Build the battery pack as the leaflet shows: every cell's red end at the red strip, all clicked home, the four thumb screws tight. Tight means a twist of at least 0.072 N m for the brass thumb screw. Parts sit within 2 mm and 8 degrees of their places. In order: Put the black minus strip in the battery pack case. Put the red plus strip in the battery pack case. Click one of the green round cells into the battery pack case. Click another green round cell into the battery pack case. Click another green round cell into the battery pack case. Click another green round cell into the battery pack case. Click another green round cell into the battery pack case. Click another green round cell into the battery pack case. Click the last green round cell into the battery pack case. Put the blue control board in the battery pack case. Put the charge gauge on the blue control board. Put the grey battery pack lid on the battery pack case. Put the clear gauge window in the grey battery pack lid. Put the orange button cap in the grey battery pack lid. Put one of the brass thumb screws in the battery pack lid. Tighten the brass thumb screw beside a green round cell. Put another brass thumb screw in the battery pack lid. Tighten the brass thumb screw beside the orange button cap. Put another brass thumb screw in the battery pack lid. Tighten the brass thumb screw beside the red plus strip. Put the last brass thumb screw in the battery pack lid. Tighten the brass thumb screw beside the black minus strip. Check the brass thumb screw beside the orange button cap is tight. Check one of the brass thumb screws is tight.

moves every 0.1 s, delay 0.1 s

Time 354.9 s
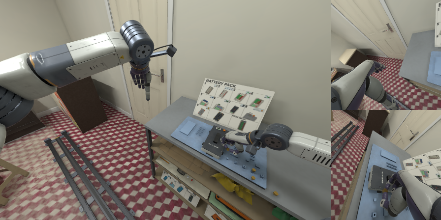C536 R578622335500600500439500580002t518534606i518557608m507545563r490543556l478541551e639556252 L479554361500600500523500403096t515512623i521394624m504394625r487393622l472396602e415525294

R487500508500463500500
R487500508500463500500
R487500508500463500500
R487500508500463500500
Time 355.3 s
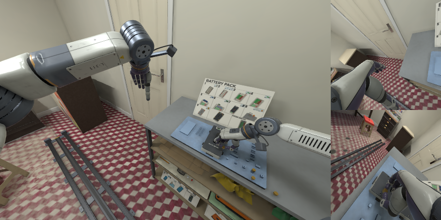C536 R573622338500600500409500541002t518534606i518557608m507545563r490543556l478541551e637557265 L479554361500600500523500403096t515512623i521394624m504394625r487393622l472396602e415525294

R487500508500463500500
R487500508500463500500e486500542
R487500508500463500500e483498543 Le499499499
R487500508500463500500
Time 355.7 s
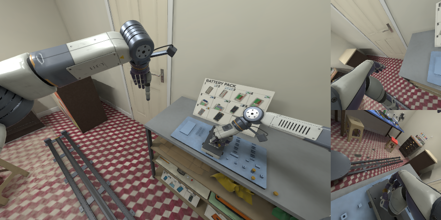C536 R568623341500600500400500493002t518534606i518557608m507545563r490543556l478541551e631558281 L479555361500600500523500403096t515512623i521394624m504394625r487393622l472396602e415525294

R488500508500463500500
R487500508500463500500
R487500508500463500500
R487500508500464499500e471500539
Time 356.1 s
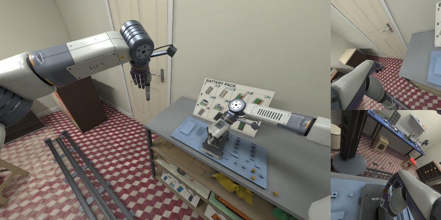C536 R563622345499600500416499446002t518534606i518557608m507545563r490543556l478541551e622558296 L479554361500600500523500403096t515512623i521394624m504394625r487393622l472396602e415525293

R487500508500464499500e470498536
R487500508500464499500e470497532
R488501508499465500500e469499530
R489501507499468500500e471500526
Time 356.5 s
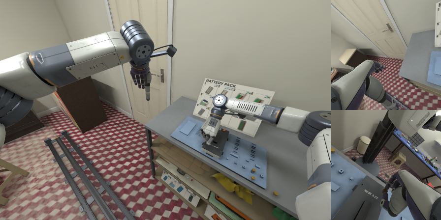C536 R558622348499600500452500412002t518534606i518557608m507545563r490543556l478541551e611557309 L479554361500600500523500403096t515512623i521394624m504394625r487393622l472396602e415525293

R491504506500473500500e476501520
R492507504500478500500
R495510503500486499500
R497511501500493499500
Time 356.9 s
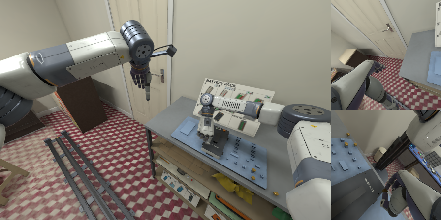C536 R554624350499600499485499401002t518534606i518557608m507545563r490543556l478541551e603558315 L479554361500600500523500403096t515512623i521394624m504394625r487393622l472396602e415525293

R500508501
hold
R500501500501500500500
hold
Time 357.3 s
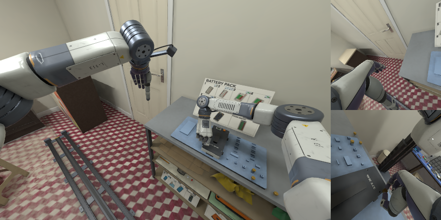C536 R554627350500600500488500401002t518534606i518557608m507545563r490543556l478541551e602559316 L479554361500600500523500403096t515512623i521394624m504394625r487393622l472396602e415525293

hold
hold
hold
R501500500499500500500
R502501500
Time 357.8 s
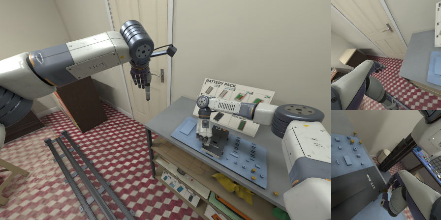C536 R554627350500600500488500401002t518534606i518557608m507545563r490543556l478541551e602559316 L479554361500600500523500403096t515512623i521394624m504394625r487393622l472396602e415525293

R503501501497500500500
R504502501496500499500
R504503501496499499500
R503504500497499499500
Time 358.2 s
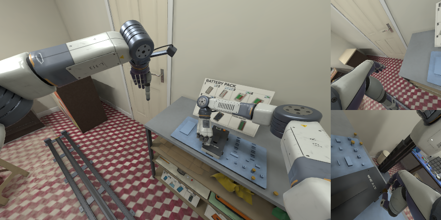C536 R555627350501600496488496401002t518534606i518557608m507545563r490543556l478541551e601560317 L479554361500600500523500403096t515512623i521394624m504394625r487393622l472396602e415525293

hold
R500502500
R500501500
hold
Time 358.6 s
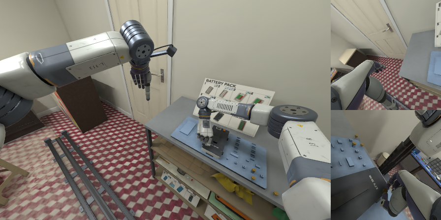C536 R556628350501600494489494401002t518534606i518557608m507545563r490543556l478541551e600560317 L479554361500600500523500403096t515512623i521394624m504394625r487393622l472396602e415525293

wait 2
R500500500
hold
Rt500505498i501493496
hold
R500501500
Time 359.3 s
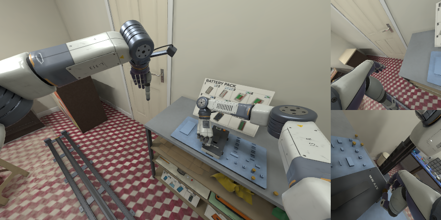C536 R556628350501600494489494401002t518534606i518557608m507545563r490543556l478541551e600560317 L479554361500600500523500403096t515512623i521394624m504394625r487393622l472396602e415525293

R500502500
hold
R500501500
R500501500
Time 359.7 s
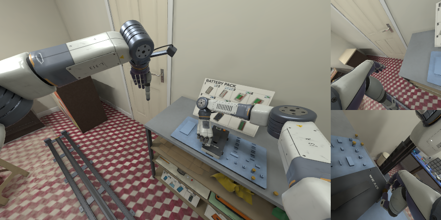C536 R556629350501600494489494401002t517534606i518557608m507545563r490543556l478541551e600561317 L479554361500600500523500403096t515512623i521394624m504394625r487393622l472396602e415525293

hold
hold
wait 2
R500501500501508500500
R500501500503516499500
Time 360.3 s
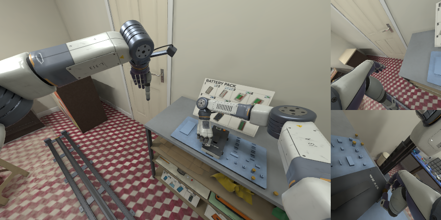C536 R556629350501600494489494401002t517534606i518557608m507545563r490543556l478541551e600561317 L479554361500600500523500403096t515512623i521394624m504394625r487393622l472396602e415525293

R500502500503521499500
R500501500503521500500e514497490
R500501500503520501500
R501500500503519501500
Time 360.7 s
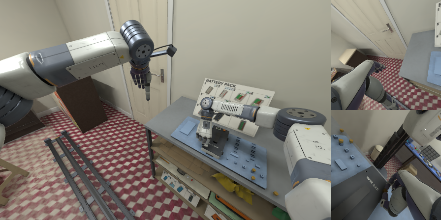C536 R555630350501600498463498407002t517534606i518557608m507545563r490543556l478541551e606561313 L479554361500600500523500403096t515512623i521394624m504394625r487393622l472396602e415525293

R501500499502513501500
hold
hold
hold
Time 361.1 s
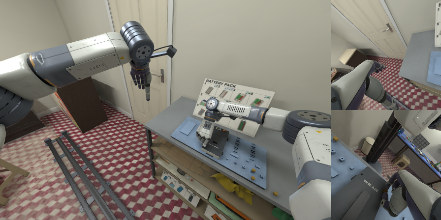C536 R556630350500600500449500414002t516534607i518557608m507545563r490543556l478541551e609561310 L479555361500600500523500403096t515512623i521394624m504394625r487393622l472396602e415525293

R500500500500512500500
R500500500500527500500
R501500500500542500500e526498475
R501500500500551500500
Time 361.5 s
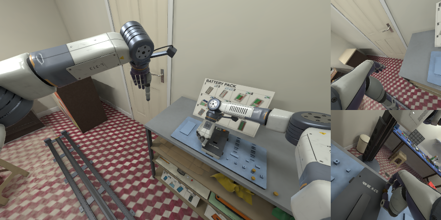C536 R556630351500600500431500427002t517533607i518557608m507545563r490543556l478541551e614561306 L479555361500600500523500403096t515512623i521394624m504394625r487393622l472396602e415525293

R501500500500556500500
R501500500501557501500
R501500499501555501500
R501500499501553500500t502506497e523494464
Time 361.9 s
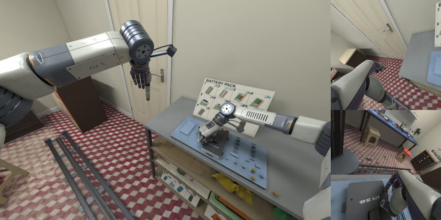C536 R556630351500600500400500492002t516533607i518557608m507545563r490543556l478541551e626560291 L479554361500600500523500403096t515512623i521394624m504394625r487393622l472396602e415525293

R500500499500548500500
R500500498501542500500
R499500498501538500500
R499500498501536500500
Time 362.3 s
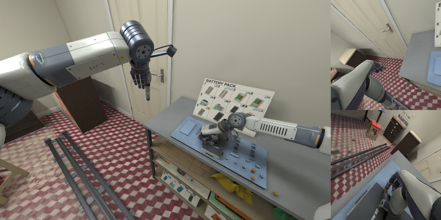C536 R557630351500600500415500552002t516534607i518557608m507545563r490543556l478541551e631558282 L479554361500600500523500403096t515512623i521394624m504394625r487393622l472396602e415525293

R498500498500536500500
R498500498500536500500
R498500498500538500500
R498500498501542499500
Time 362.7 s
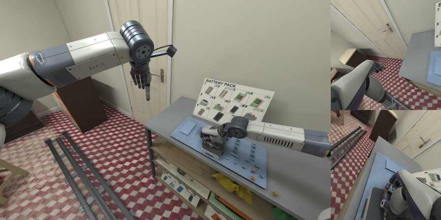C536 R557630351500600499455500589002t516534606i518557608m507545563r490543556l478541551e631559280 L479554361500600500523500403096t515512623i521394624m504394625r487393622l472396602e415525293

R498500499501546499500
R497500499501551499500t503506497e483503534
R497500499500555500500
R497500499500556499500
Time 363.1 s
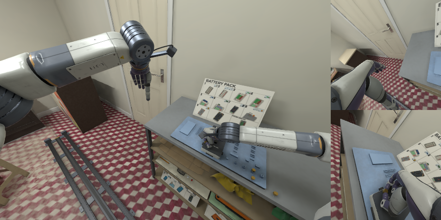C536 R557630351500600500510500599002t516534606i518557608m507545563r490543556l478541551e626560291 L479554361500600500523500403096t515512623i521394624m504394625r487393622l472396602e415525294

R497500500500557499500
R497500500500557498500e461508546
R497500500500558499500
R497500500499557499500e461509535
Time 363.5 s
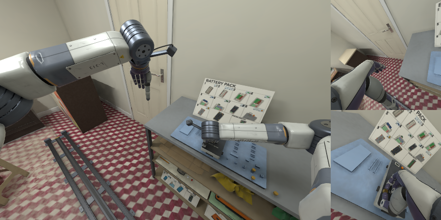C536 R557630350499600500576500565002t517534606i518557608m507545563r490543556l478541551e612564307 L479554361500600500523500403096t515512623i521394624m504394625r487393622l472396602e415525294

R497500501499555499500e464501530
R497500501499547499500e471488524
R498499501500538499500e477483518
R498499502500522499500
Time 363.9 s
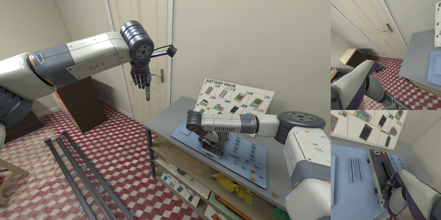C536 R557630350500600500600500502002t517534606i518558608m507545563r490543556l478541551e602561316 L479554361500600500523500403096t515512623i521394624m504394625r487393622l472396602e415525294

R499499502
R499499502499501500500
hold
hold
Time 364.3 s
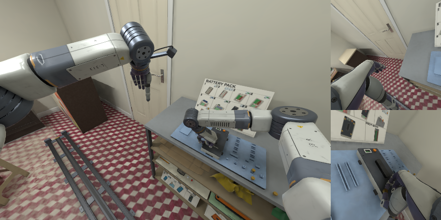C536 R557631350500600500599500488002t517534606i518558608m507545563r490543556l478541551e600561317 L479555361500600500523500403096t515512623i521394624m504394625r487393622l472396602e415525294

Rt502505498i501493497
R499497502t501503499i500497499e498492502
R499495502500498500500t500499500i500501500e498488502
R500495502500487500500t500497500i500502500e503486499
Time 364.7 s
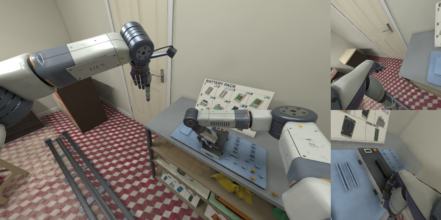C536 R557630350500600500599500489003t517533607i518558609m507545563r490543556l478541551e600558317 L479554361500600500523500403096t515512623i521394624m504394625r487393622l472396602e415525294

R500497502500473500500t500496500i500503499e509487494
R501499501500458500500t500498500
R501500501500448500500i499503500m500499502r500499502l500499501
R501500501500443500500m500499506r500498504l500499503
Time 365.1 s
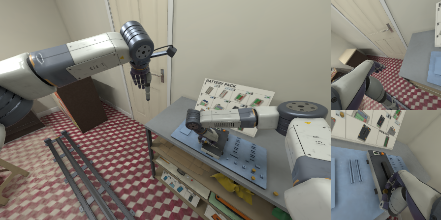C536 R557629350500600500596500528008t517530607i518561608m507545563r490543556l478541551e606555313 L479555361500600500523500403096t515512623i521394624m504394625r487393622l472396602e415525293

R501500501500441500500m500498507r500499503l501498506
R501500501501442500500m500500506r500499506
R501499501501442500500m499500505l500500503
R500500500500442500500m499501504r500499505l500500503e537500450
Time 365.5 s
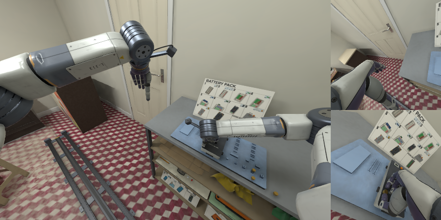C536 R557629351501600500548500588007t517530606i518563608m507543571r490541562l479539556e621555298 L479554361500600500523500403096t515512623i521394624m504394625r487393622l472396602e415525293

R500499501500443501500r500500502l500500502
R499500502501448501500i500500499r500500502
R500500502501453501500l500500501
R500500501500458501500
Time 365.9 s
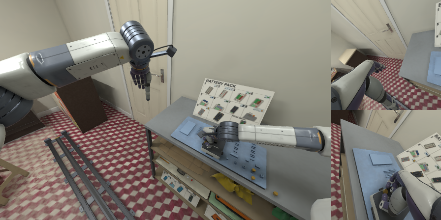C536 R557629351501600500476500597008t517530606i518564608m506544574r490540565l479539559e630556283 L479554361500600500523500403096t515512623i521394624m504394625r487393622l472396602e415525294

R500500501500462501500
R500500502500464501500
R500500502500465501500
R500499502500465501500
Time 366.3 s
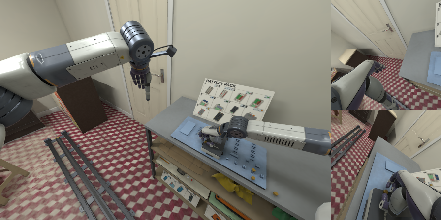C536 R557629351501600500427500569008t517530606i518564608m506544574r490540566l478539559e631556281 L479554361500600500523500403096t515512623i521394624m504394625r487393622l472396602e415525294

R499500501500464501500
R498500500500463500500
R498500499500458500500
R498499500500452500500
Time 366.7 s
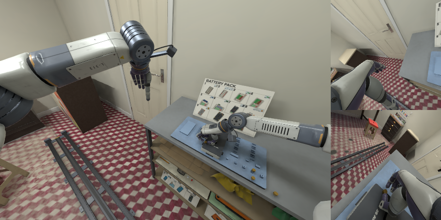C536 R556629351500600500405500533008t517530606i518564608m506544574r490540566l478539559e628556287 L479554361500600500523500403096t515512623i521394624m504394625r487393622l472396602e415525294

R498500500500447501500
R498500499499445500500
R499500499499443500500
R499500499500441500500
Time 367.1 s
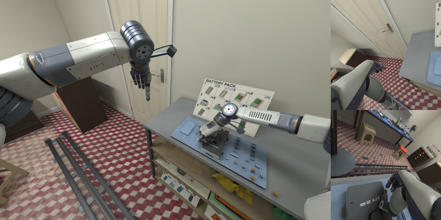C536 R556629351500600500407500463008t517530606i518564608m506544574r490540566l478539559e618557301 L479554361500600500523500403096t515512623i521394624m504394625r487393622l472396602e415525293

R499501498500441500500e463501538
R500500498500442499500
R501500499500447498500
R501500499500454498500e474497521
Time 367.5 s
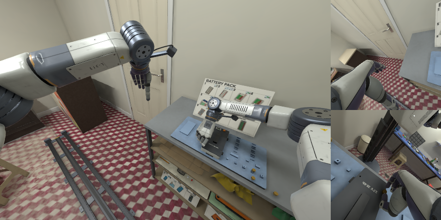C536 R555629350498600500460499408008t517530606i518564608m506544574r490540566l478539559e605558313 L479554361500600500523500403096t515512623i521394624m504394625r487393622l472396602e415525293

R501501499500468499500
R501502499500484499500
hold
hold
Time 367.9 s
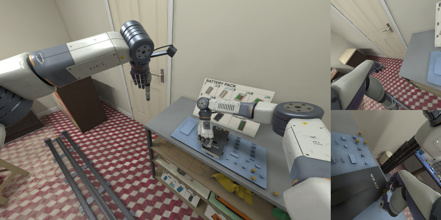C536 R556629350499600500496500400008t517530606i518564608m506544574r490540566l478539559e601557317 L479554361500600500523500403096t515512623i521394624m504394625r487393622l472396602e415525293

hold
hold
R500500501
R501501501
R501501501
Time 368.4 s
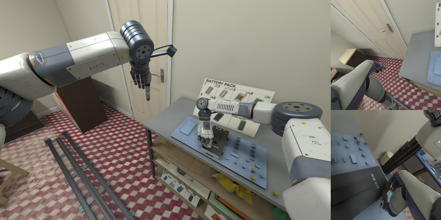C536 R556629350500600500496500400008t517530606i518564608m506544574r490540566l478539559e601557317 L479554361500600500523500403096t515512623i521394624m504394625r487393622l472396602e415525294

hold
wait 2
Rt500505500i500495500
hold
Ri501495500
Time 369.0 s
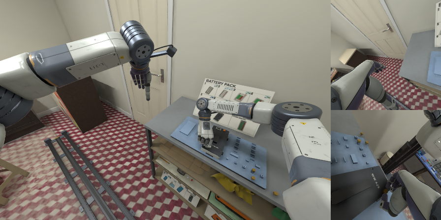C536 R556630350500600500496500400004t517533607i518560608m506544574r490540566l478539559e601557317 L479554361500600500523500403096t515512623i521394624m504394625r487393622l472396602e415525293

Rt500498500i501495500
Rt500498499i500499499
Rt500502498i500497498m500500499r500500499l501500499
Rt501506497i501496497m500500497r500500497l501500497
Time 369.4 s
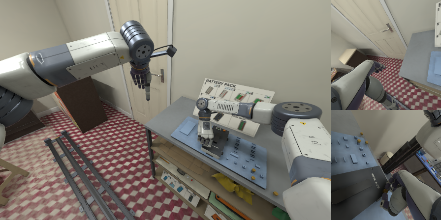C536 R556629350500600500496500400004t517532606i518559608m506544574r490540566l478539559e601557317 L479554361500600500523500403096t515512623i521394624m504394625r487393622l472396602e415525294

Ri501495497
R500499501500507500500t501505498i501494497m500500497r500500497l501500497
R500499501500519500500m500500497r500500497l500500498
R500500501500534500500m500500497l500500498
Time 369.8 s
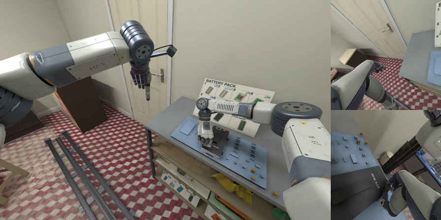C536 R556629350500600500490500400002t518534606i518558608m506544570r490540562l479539556e602558316 L479554361500600500523500403096t515512623i521394624m504394625r487393622l472396602e415525293

R500500501500547500500t500505498m500500497r500500497l500500498e526501480
R501500501500555500500m500500497l500501498
R501500502500558500500m500500497r500501497l500501498e536497467
R501500501500559500500
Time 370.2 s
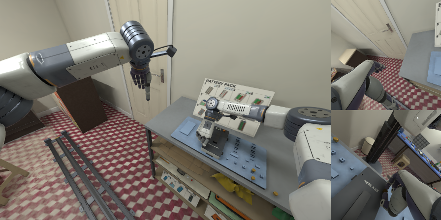C536 R556630351500600500426500433002t517534606i518558608m506544566r491541559l479540553e613558306 L479555361500600500523500403096t515512623i521394624m504394625r487393622l472396602e415525294

R501500501500558500500m500501498r499501498l500501498
R501500501500558501500
R501500501500556501500e528497461
R501500501501553500500m500501499r500501499l500501499
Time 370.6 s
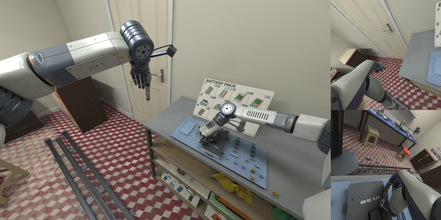C536 R556630351500600499400500495002t517534606i518558607m506545564r490541557l478541551e625557291 L479554361500600500523500403096t515512623i521394624m504394625r487393622l472396602e415525294

R501500501501546500500
R501500500500541500500
R501501500500537501500
R501501500500536500500
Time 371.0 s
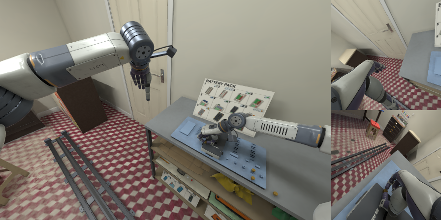C536 R557630351500600499415501553002t517534606i518558607m506546563r490542556l478542551e631557282 L479555361500600500523500403096t515512623i521394624m504394625r487393622l472396602e415525294

R501500500500536500500
R501501500500536500500
R501501500500538500500
R501500500500540500500
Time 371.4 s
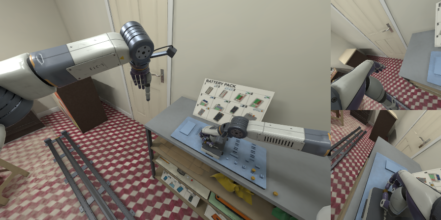C536 R557630351500600500449500586002t517534606i518558607m506546563r490542556l478542551e631558281 L479555361500600500523500403096t515512623i521394624m504394625r487393622l472396602e415525294

R500500500500543500500
R500500500500550500500e484500532
R500500500500555500500
R500500500499558499500
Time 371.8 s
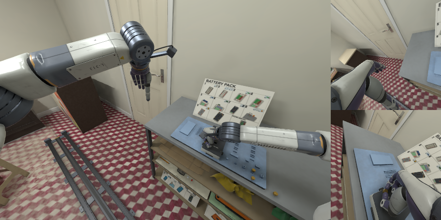C536 R557630351499600500508500600002t517534606i518558608m506546563r490542556l478542551e626558291 L479554361500600500523500403096t515512623i521394624m504394625r487393622l472396602e415525294

R500500500499559499500e463500550
R500500500499559499500
R500500500499559499500
R500501499499559499500e463507534
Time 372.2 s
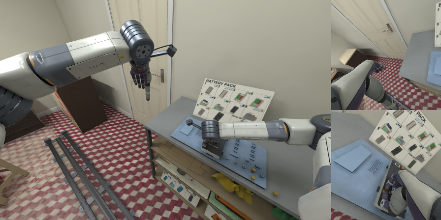C536 R557630351499600501576501565003t517534606i518558607m506546563r490542556l478542551e612559308 L479554361500600500523500403096t515512623i521394624m504394625r487393622l472396602e415525294

R499501500499556499500
R499501500498549499500e473500521
R499500500498537500500e481494514
R500500500499520500500
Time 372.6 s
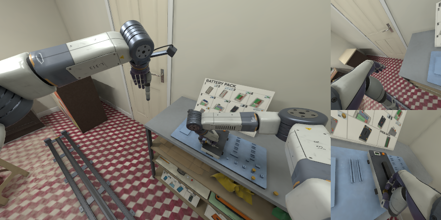C536 R557630350500600500600500501003t516534606i518558607m506546563r490542556l478542551e602560316 L479554361500600500523500403096t515512623i521394624m504394625r487393622l472396602e415525294

R500500500499508500500
hold
hold
R500499500t502503498i501496498r500501500e499495501
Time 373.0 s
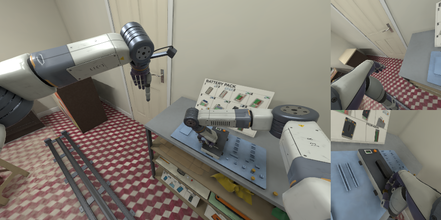C536 R557630350500600500599500489003t517534606i518558608m506546563r490542556l478542551e601560317 L479555361500600500523500403096t515512623i521394624m504394625r487393622l472396602e415525294

R500498500500498500500t500501500i500499500r500501500e500490501
R501498501500487500500t500498500i500502500r500499500e503486498
R501499501500474501500t499496500i499504499r500499500
R501500501500459501500i500503500e518489487
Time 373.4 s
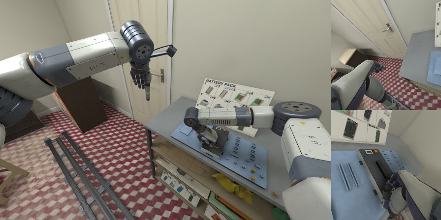C536 R557629350500600500600500499004t517533606i518559608m506546563r490542556l478542550e602555316 L479554361500600500523500403096t515512623i521394624m504394625r487393622l472396602e415525293

R501500500500449500500t500499500i499503500m500499503r500499502l500499501
R501500501500443500500i500502500m500499506r500499506l501498505
R501500501500442500500t501501500l500499504
R501500501501442501500m500500506l501498504
